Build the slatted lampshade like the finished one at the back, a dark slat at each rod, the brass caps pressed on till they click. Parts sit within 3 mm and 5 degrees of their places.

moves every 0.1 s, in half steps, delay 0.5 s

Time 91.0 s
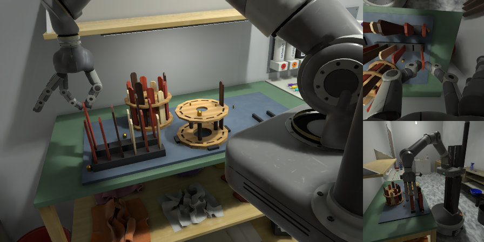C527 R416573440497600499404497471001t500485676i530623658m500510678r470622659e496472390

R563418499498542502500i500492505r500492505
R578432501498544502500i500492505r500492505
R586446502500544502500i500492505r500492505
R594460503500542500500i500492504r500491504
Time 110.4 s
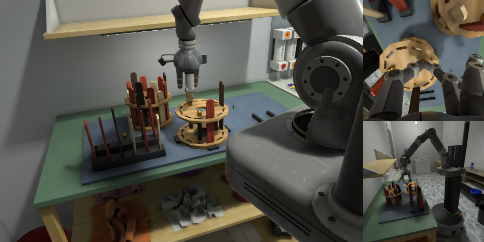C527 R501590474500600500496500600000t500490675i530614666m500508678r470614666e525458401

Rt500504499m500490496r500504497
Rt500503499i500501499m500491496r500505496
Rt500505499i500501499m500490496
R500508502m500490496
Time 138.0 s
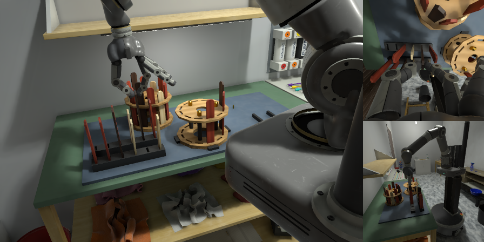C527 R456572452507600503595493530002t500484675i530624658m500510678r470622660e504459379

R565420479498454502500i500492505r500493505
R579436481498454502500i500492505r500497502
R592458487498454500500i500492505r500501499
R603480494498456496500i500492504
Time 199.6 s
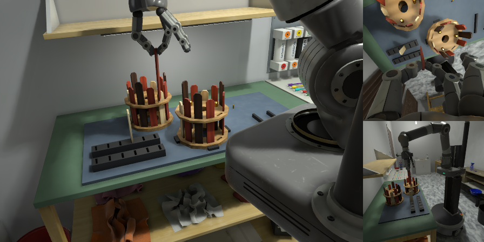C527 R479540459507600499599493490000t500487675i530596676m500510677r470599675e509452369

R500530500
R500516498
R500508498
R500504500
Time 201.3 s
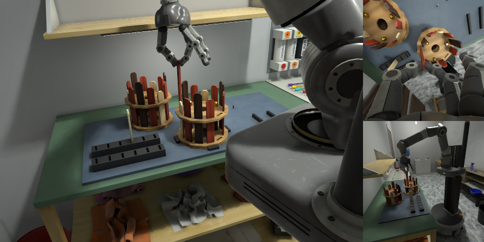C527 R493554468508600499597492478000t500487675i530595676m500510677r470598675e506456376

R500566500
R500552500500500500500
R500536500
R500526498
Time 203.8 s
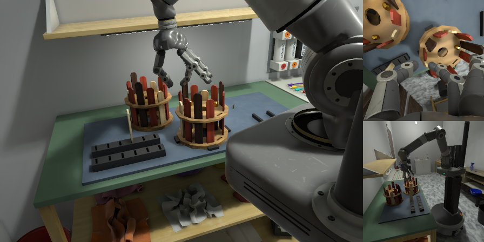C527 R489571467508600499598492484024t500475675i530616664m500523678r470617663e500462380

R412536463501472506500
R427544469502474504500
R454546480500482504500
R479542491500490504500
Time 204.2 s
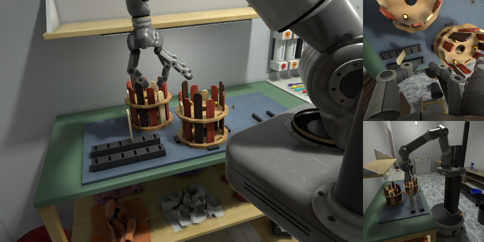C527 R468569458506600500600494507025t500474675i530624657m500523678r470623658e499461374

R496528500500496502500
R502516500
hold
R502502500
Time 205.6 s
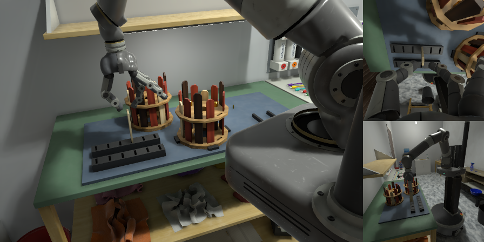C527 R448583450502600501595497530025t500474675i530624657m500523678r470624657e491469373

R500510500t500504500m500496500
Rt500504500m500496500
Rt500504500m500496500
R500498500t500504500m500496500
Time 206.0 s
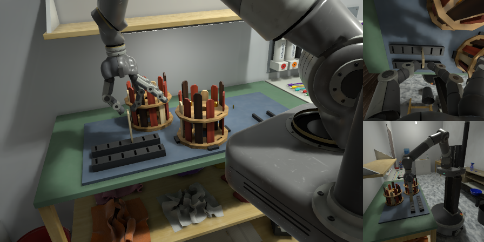C527 R448587450502600501595497530017t500478675i530624657m500519678r470624657e490471373

R500486500t500504500m500496500
R502470500t500499500m500499500
R504448500t500503499i500498502m500493497r500498502
R510428501500504500500t500508496i500493506m500485493r500493506
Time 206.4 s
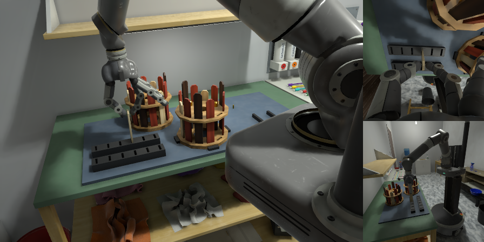C527 R448589450502600501595497530008t500483675i530624657m500514678r470624657e489472374

R528416503500512502500t500513494m500481490e531460479
R550414506500522504500i500492506m500483492r500492506
R566418508500528504500i500492506m500482492r500492506
R575424513500530504500i500492506r500492506
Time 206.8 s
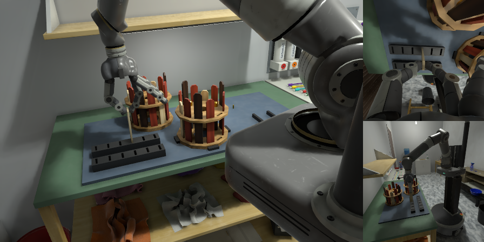C527 R448586450502600501595498530003t500485676i530624657m500512678r470624657e490470373

R579430515500532502500i500492505r500492505
R583436516500534502500i500492505r500492505
R589442515500536500500t500512495i500492505r500492505
R593448515500536498500i500492505r500492505
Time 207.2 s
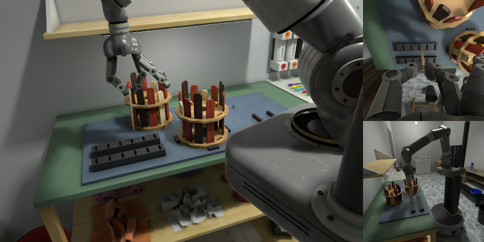C527 R454568450500600501598499521000t500486675i530618663m500510677r470617663e497461369

R595456515498538498500i500492504r500493504
R599466514498538498500
R604480510498538496500
R606494503497540494500i500497501r500498501
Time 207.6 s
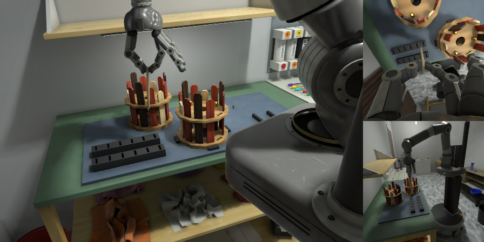C527 R471552453497600502600503496000t500486675i530608670m500510677r470607670e510451366

R601512494495538493500
R596530487495534493500
R583548480495528491500
R565558476495522491500
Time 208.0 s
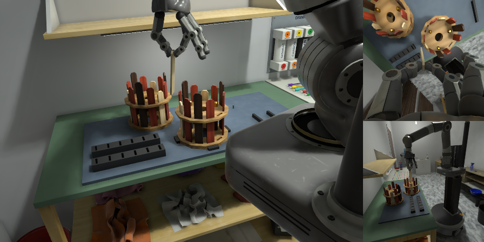C527 R493542457498600503595503468000t500486675i530598675m500510677r470599675e520445364

R541556481495514493500
R520544488496508498500
R507528495
R502514498
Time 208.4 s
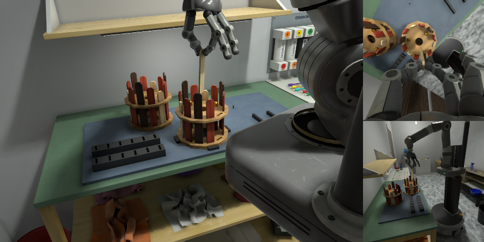C527 R516545456502600499581498442000t500486675i530595676m500510677r470598675e525443363

R500506500
hold
R500502500
R500502500
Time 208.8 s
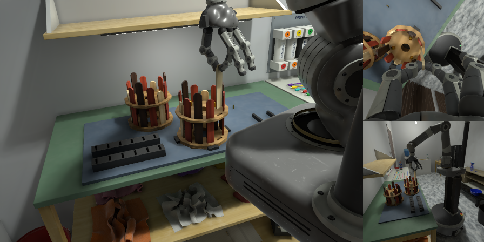C527 R526556451505600495573493433000t500486675i530595676m500510677r470598675e522445366

hold
hold
R500506498
R500514498
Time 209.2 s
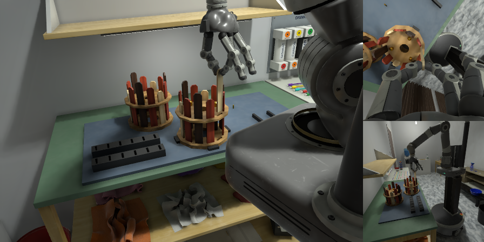C527 R526558451506600495573493432000t500486675i530595676m500510677r470598675e521445366

R500520500
R500526500
R500540500
R500556500
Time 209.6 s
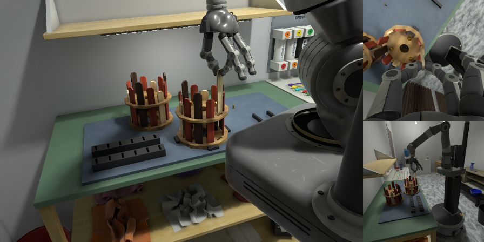C527 R526559451506600495573493432000t500486675i530595676m500510677r470598675e521445366

R500568502
R500574502500500498500
R500566500
R500550500500500500500
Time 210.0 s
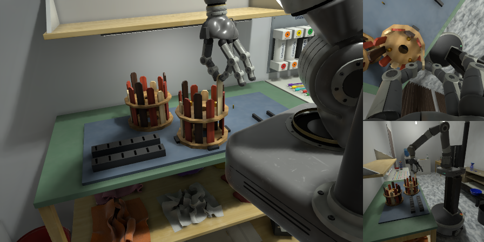C527 R526564451506600495573493432000t500486675i530595676m500510677r470598675e518447368

R502534498
R500524500
R500518500
R500512500
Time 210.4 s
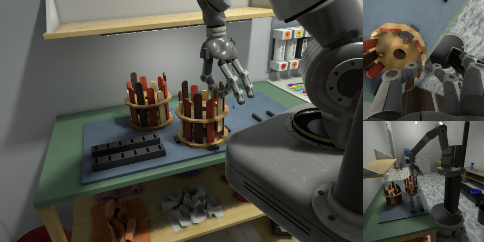C527 R526580451507600494573491433000t500486675i530595676m500510677r470598676e511452375

hold
hold
hold
Rt500509496m500487494r500499500
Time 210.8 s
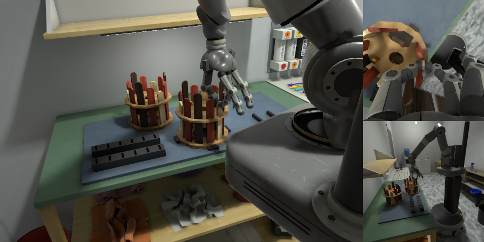C527 R526587451507600494573491433000t500486675i530595676m500510677r470598676e508456379

Rt500503499m500495498
R500498500t500499500m500501500r500501500
R500496500t500498500m500502500r500501500
R500486500t500497500m500503500
R500470500t500496500m500503500
R500444502500500502500t500487500i500514493m500513500r500513492
R497422508502500504500t500479500i500517491m500521500r500515491
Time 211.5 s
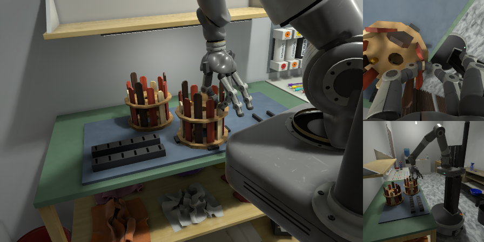C527 R526588451506600495573492433001t500486675i530595676m500510677r470597676e507457380

R494408515503500506500t500473500i500517490m500527500r500516490
R489404523503500508500t500471500i500515489m500528500r500514489
R487408525503500506500t500470500i500513490m500528500r500512491
R487416525506500503500t500479500i500510492m500520500r500509493
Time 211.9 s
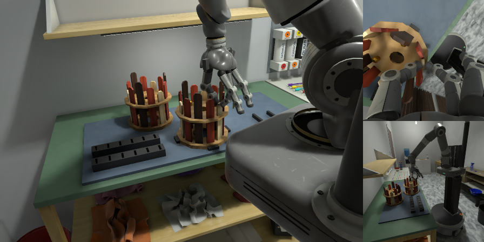C527 R526585451506600495573492433007t500483675i530595676m500514678r470598676e509455378

R490438517r500505496
R493462511502500500500
R495482507i500501499m500502500r500501499
hold
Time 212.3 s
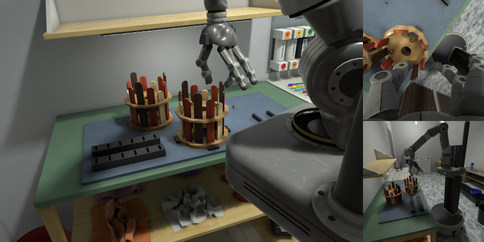C527 R525565454501600497574497432059t500458676i530614665m500540678r470615665e518447371

hold
hold
hold
hold
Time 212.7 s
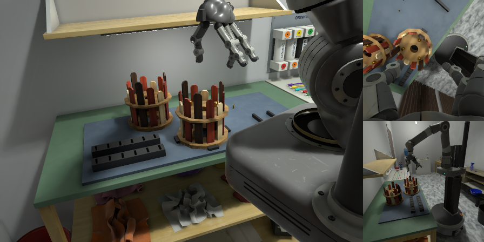C527 R522551458500600500574500432098t500438676i530624658m500559678r470623659e523444367

hold
hold
hold
hold
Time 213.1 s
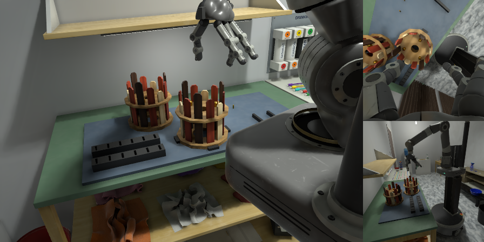C527 R522551459500600500574500432099t500437676i530624657m500560678r470623658e523444367

hold
hold
hold
hold
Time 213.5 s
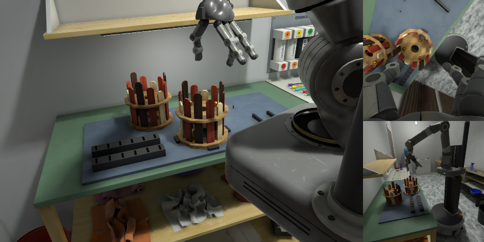C527 R522551459500600500574500432099t500437676i530624657m500560678r470623658e523444367

done
